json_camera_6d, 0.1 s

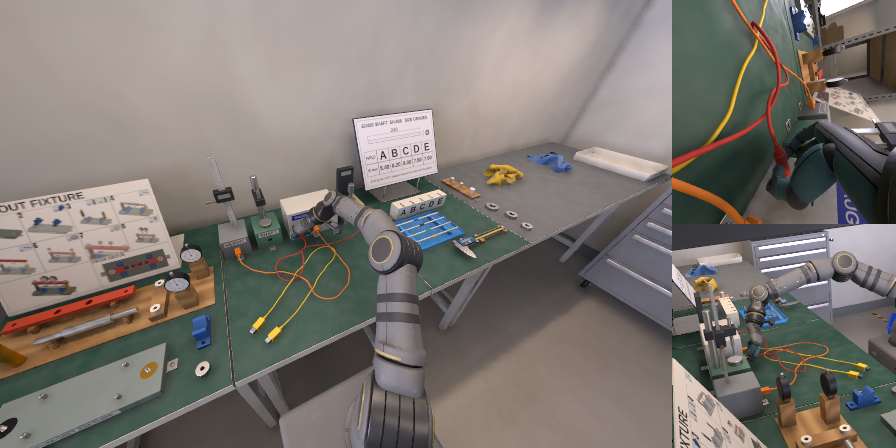R -132 43 847, -21 39 90, -90 27 -33, 2, tips 16 28 90, 16 49 92, 6 37 53. Base. Camera 594, 0 -78 -63
{"arm": {"position": [-0.132, 0.043, 0.847], "rotation": [0.370, 0.881, -0.295, -0.904, 0.269, -0.332], "gripper": 0.002, "thumb": [0.016, 0.028, 0.090], "index": [0.016, 0.049, 0.092], "middle": [0.006, 0.037, 0.053]}, "base": [0.000, 0.000, 0.000]}

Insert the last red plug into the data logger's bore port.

{"arm": {"position": [-0.132, 0.042, 0.847], "rotation": [0.369, 0.881, -0.295, -0.905, 0.268, -0.331], "gripper": 0.005, "thumb": [0.016, 0.026, 0.090], "index": [0.016, 0.052, 0.092], "middle": [0.006, 0.037, 0.053]}, "base": [0.000, 0.000, 0.000]}
